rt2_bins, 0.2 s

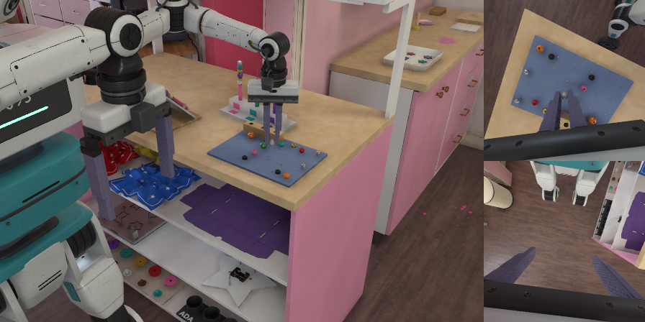R 371 37 235, 0 0 -100, 0 100 0, 128. L 316 577 62, 0 1 -100, -88 -47 0, 15. Base. Camera 853 -380 665, -47 71 -52, 84 55 -1

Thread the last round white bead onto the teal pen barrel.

0 128 128 128 128 128 128 0 109 150 147 128 128 128 233 128 128 128
